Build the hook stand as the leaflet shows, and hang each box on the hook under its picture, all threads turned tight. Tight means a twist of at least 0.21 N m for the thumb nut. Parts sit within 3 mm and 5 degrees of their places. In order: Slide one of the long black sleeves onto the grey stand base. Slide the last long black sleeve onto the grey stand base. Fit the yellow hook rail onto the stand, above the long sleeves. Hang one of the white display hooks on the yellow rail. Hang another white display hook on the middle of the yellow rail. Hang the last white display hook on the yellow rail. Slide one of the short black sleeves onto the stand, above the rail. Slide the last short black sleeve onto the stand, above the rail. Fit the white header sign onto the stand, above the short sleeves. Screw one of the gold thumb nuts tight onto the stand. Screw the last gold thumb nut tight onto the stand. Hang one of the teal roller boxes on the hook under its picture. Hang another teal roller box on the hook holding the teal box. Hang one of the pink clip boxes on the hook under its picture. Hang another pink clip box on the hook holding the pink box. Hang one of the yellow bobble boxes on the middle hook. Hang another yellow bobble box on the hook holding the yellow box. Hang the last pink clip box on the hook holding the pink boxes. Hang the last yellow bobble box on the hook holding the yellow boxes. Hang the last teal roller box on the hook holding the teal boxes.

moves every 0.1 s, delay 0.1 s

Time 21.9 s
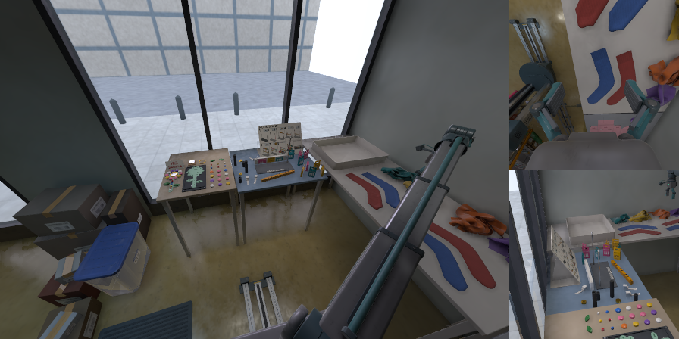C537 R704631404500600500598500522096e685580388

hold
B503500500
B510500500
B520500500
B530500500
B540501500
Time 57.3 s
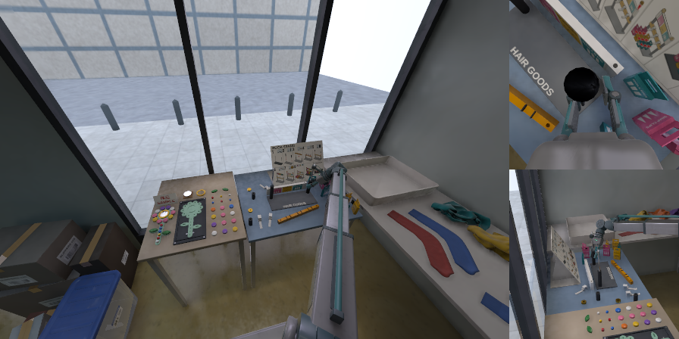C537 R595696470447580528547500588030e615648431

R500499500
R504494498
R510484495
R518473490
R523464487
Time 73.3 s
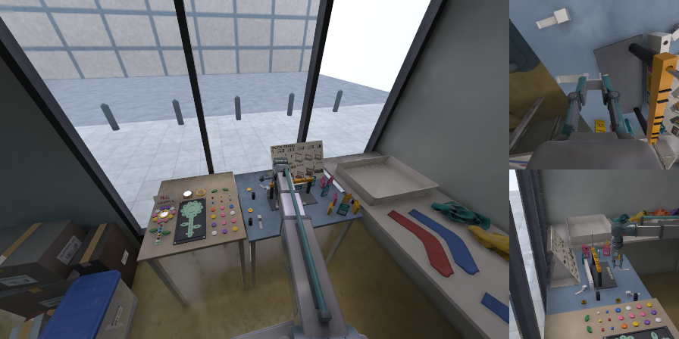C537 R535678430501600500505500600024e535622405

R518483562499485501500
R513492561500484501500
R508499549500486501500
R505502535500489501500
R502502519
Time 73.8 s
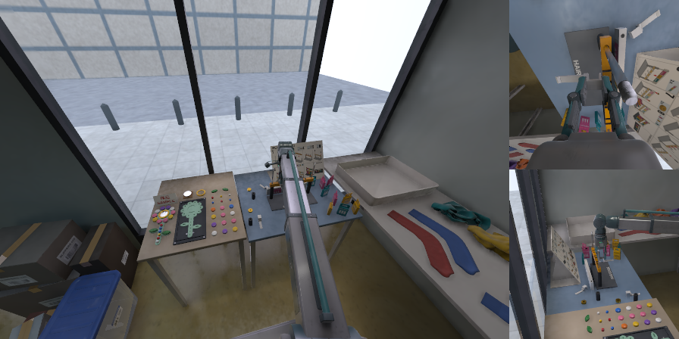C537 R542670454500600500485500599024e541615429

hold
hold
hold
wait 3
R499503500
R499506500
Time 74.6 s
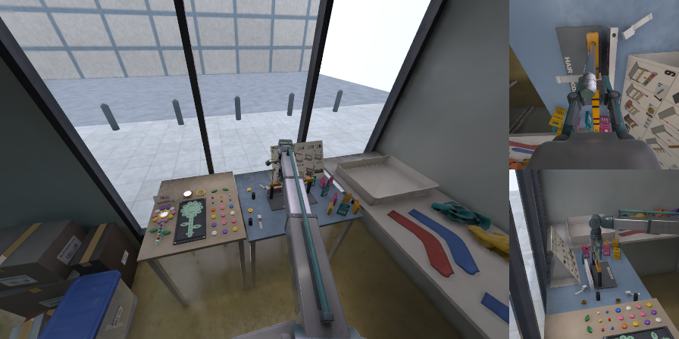C537 R543670459500600500479500598024e542616434

R499509500
R500510500
R500513500
R500515500501500500500
R500515500
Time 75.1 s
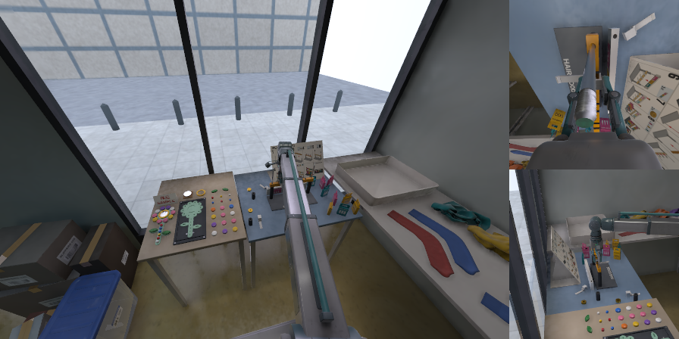C537 R543674459500600500479500598024e542618434

R500512500
R500507500
hold
hold
hold
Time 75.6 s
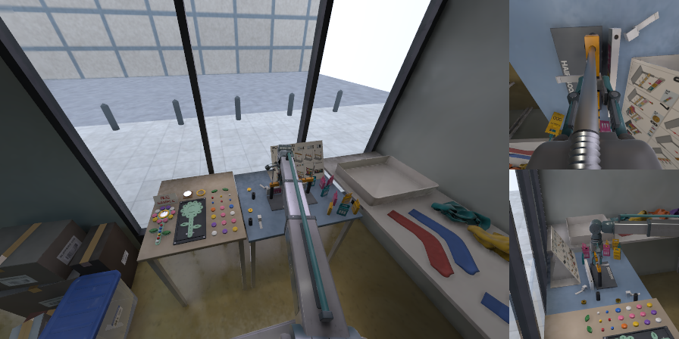C537 R543678459500600501479499598024e542622433

R500500500500500500513
hold
hold
hold
R500498500
R500486500
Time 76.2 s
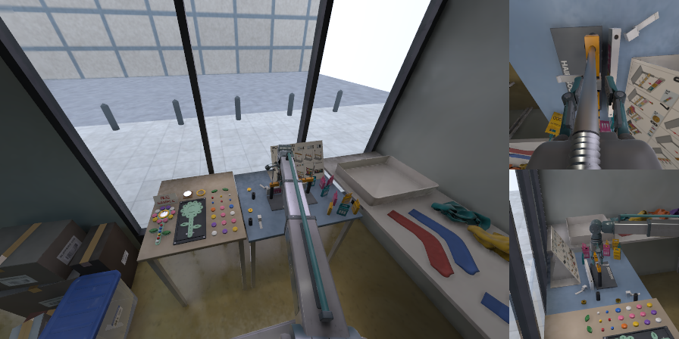C537 R543678459500600501479499598037e542622433

R500473497500500500504
R497465480500501501500
R493467460
R484488442499502501500
R475511434
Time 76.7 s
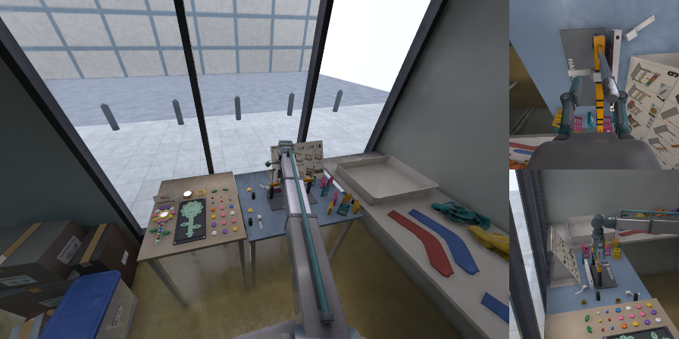C537 R542669453499600501480499598041e542614428

R466535437
R459548443500501499500
R453553450500501499500
R449555454500502499500
R449552459500503500500
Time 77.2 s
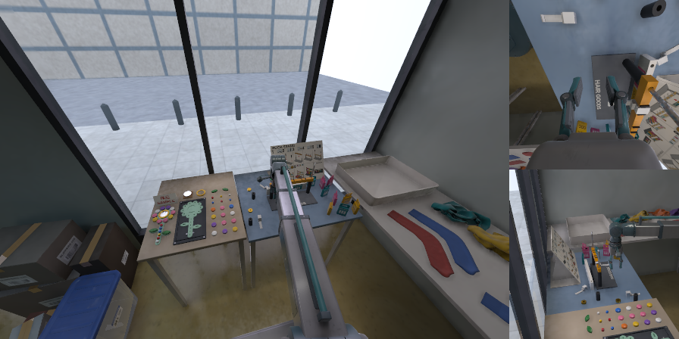C537 R528681429500600500482500598041e530625404

R452547464500503500500
R462536473
R473525481500502500500
R485513490
R493506495
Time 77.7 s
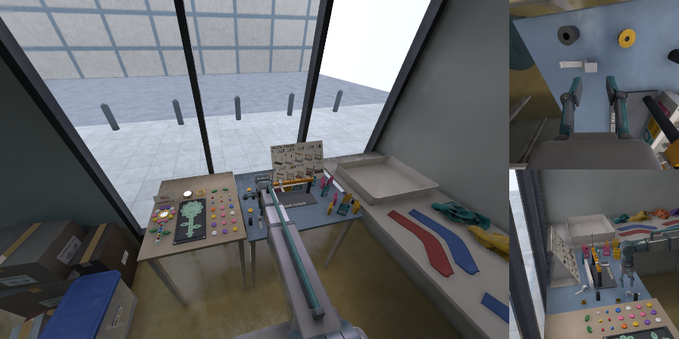C537 R510699415500600500485500599041e514640390

hold
hold
R500500500
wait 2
R500509500
R501517500
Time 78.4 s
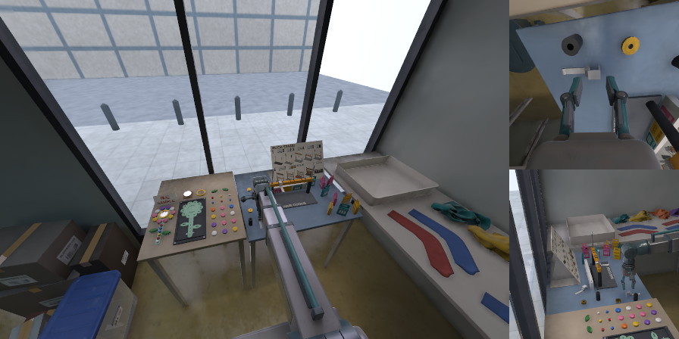C537 R508700414500600500486500599041e513641389

R501523500
R501523500
R500516500
R500509500
hold
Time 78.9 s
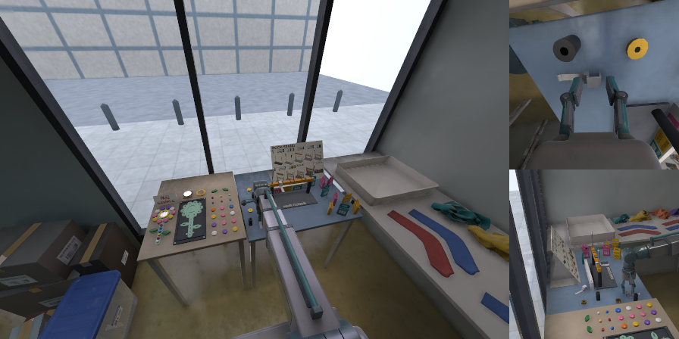C537 R509708414500600500486500599041e513647389

R500501500500500500460
hold
hold
hold
hold
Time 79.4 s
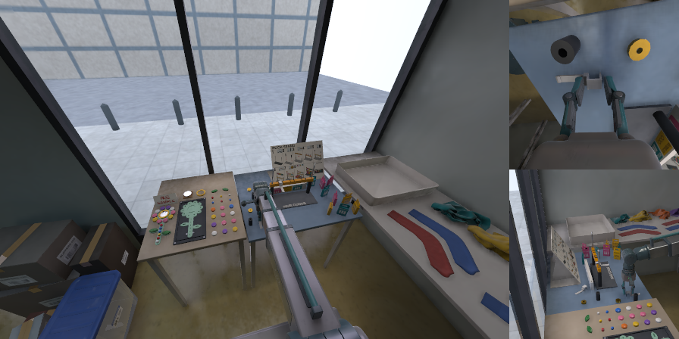C537 R509709414500600500486500599029e513648389

hold
hold
hold
hold
hold
R502488502
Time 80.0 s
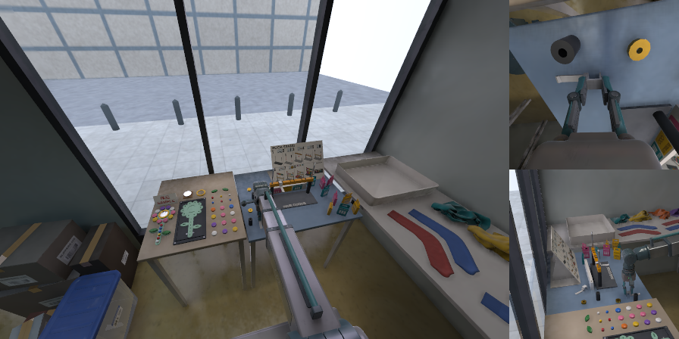C537 R509709414500600500486500599024e513648389

R506475504
R518459513500499500500
R530450522500498500500
R542446531
R548446536500498500500
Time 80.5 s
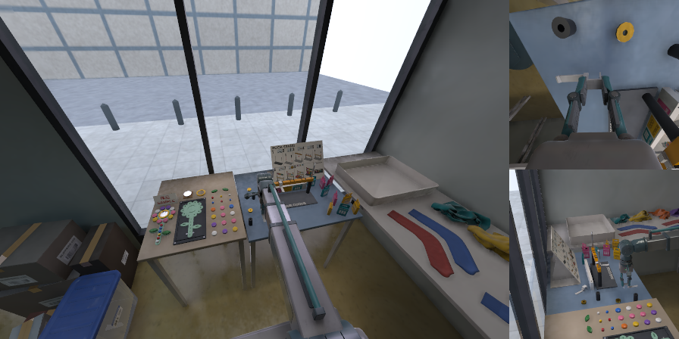C537 R515695419500600500485500599024e517639393

R552449540500498500500
R553453543500498501500
R555458546
R556464549499498501500
R557472553
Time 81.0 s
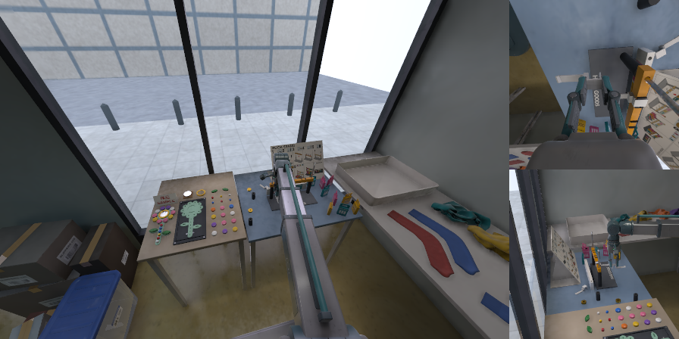C537 R536675436499600500482500598024e535622409

R556482556500498500500
R552491555
R547498550501498498500
R535502539
R524503527
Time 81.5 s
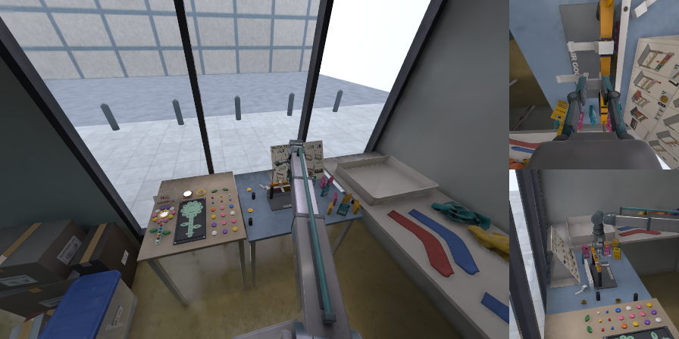C537 R558670457499600500480500598024e554615431

R513502515
hold
hold
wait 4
R500503500
R501505500
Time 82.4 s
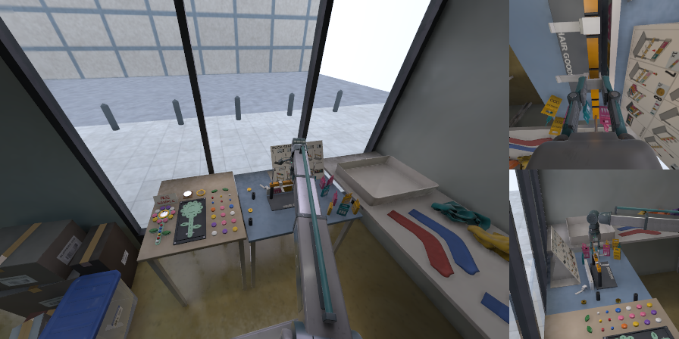C537 R562670463500600500479500598024e559615438

R501508500
R500510500
R500514500
R500516500
R500515500
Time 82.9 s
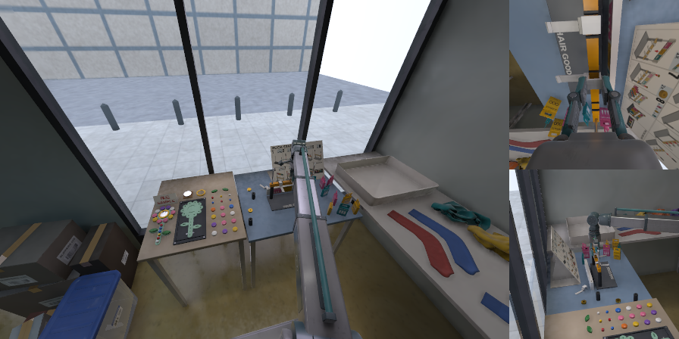C537 R562674463500600500479500598024e559618438

R500512500
hold
hold
hold
hold
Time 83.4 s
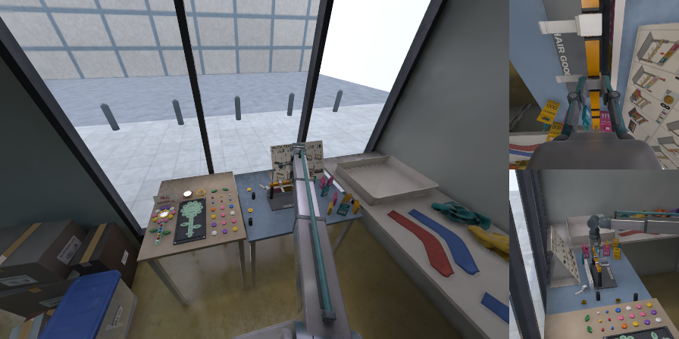C537 R562678463500600500479500598024e559622438

R500500500500500501513
hold
hold
hold
hold
hold
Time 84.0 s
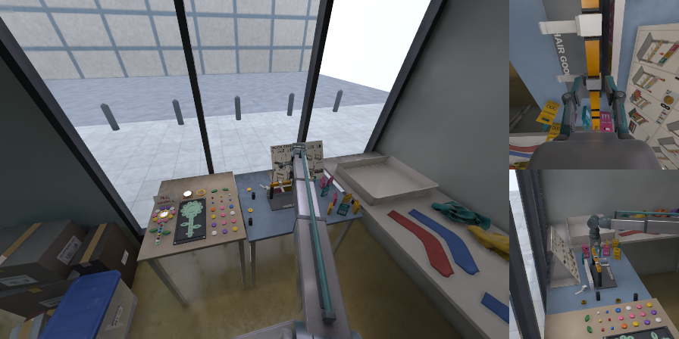C537 R562678463499600500479500598037e560622438

R500498500
R499486501500502499500
R498474502500506499500
R494472506500519498497
R490477510500533497500
R486487513499543496500
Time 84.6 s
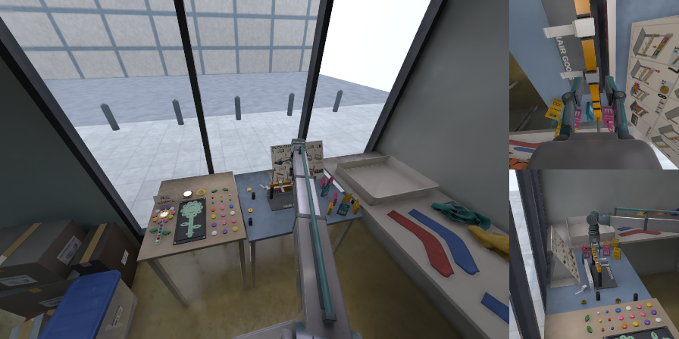C537 R561671464500600500491500600037e559617439

R484494514499547494500
R482500514497549493500
R481504515496549492500
R481506515495549492500
R480508514493549492500
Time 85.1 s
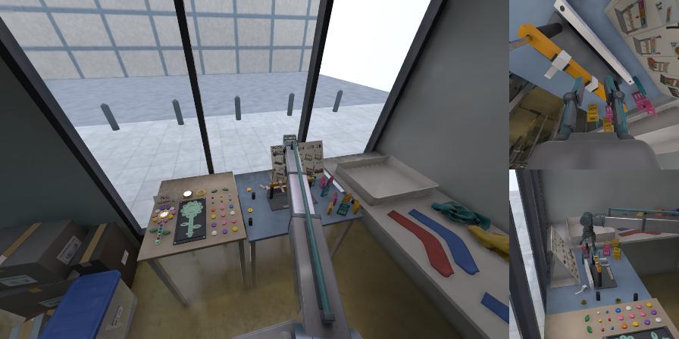C537 R554669470508600494555501584034e550614447

R480511514492549492500
R479514514491549494500
R477519513490549495500
R476523513490549497500
R474527513491549499500
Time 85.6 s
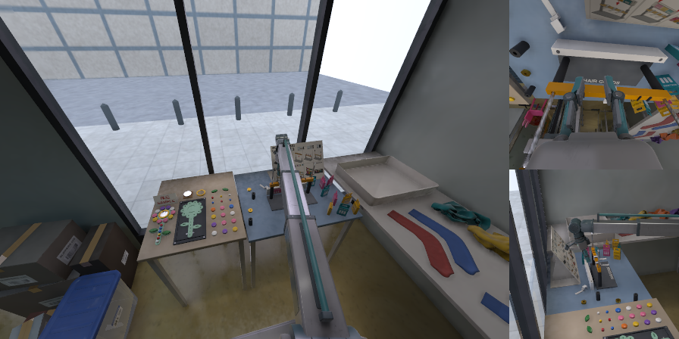C537 R546675475507597476596500529034e542620462

R474530513492549500500
R473533512492550501500
R473535512493549502500
R473536512494547503500
R475535512495544503500
